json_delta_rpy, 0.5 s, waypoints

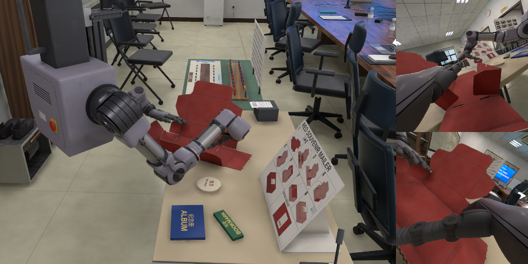R 611 -125 832, 1 23 -97, 77 62 15, 96, tips 98 -21 81, 25 100 125, 5 154 102, -20 144 97, -44 122 85. L 518 184 817, -8 -57 -81, -44 75 -49, 30, tips 56 -104 75, 30 -143 97, 5 -153 102, -20 -145 98, -44 -123 85. Base. Camera -440 -1056 1664, 60 64 -47, 73 -68 1

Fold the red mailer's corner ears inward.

{"right": {"position": {"x": 0.2, "y": -0.1, "z": 0.1}, "thumb": {"thumb_x": -0.1, "thumb_y": -1.5, "thumb_z": -0.9}, "index": {"index_x": 0.2, "index_y": -0.2, "index_z": 0.0}, "middle": {"middle_x": 0.0, "middle_y": -0.7, "middle_z": -0.1}, "ring": {"ring_x": -0.1, "ring_y": 0.0, "ring_z": 0.0}, "little": {"little_x": -0.4, "little_y": -0.1, "little_z": 0.0}}, "left": {"position": {"x": -30.0, "y": -15.8, "z": -9.5}, "rotation": {"roll": 0.0, "pitch": -0.1, "yaw": 0.0}, "thumb": {"thumb_x": 0.0, "thumb_y": -0.2, "thumb_z": 0.1}, "index": {"index_x": 0.1, "index_y": 0.3, "index_z": -0.1}, "middle": {"middle_x": 0.0, "middle_y": 0.8, "middle_z": 0.5}, "ring": {"ring_x": -0.1, "ring_y": 0.1, "ring_z": 0.1}, "little": {"little_x": -0.1, "little_y": 0.6, "little_z": -0.5}}, "base": {"forward": -0.1, "left": 0.1, "turn_left": 0.0}}
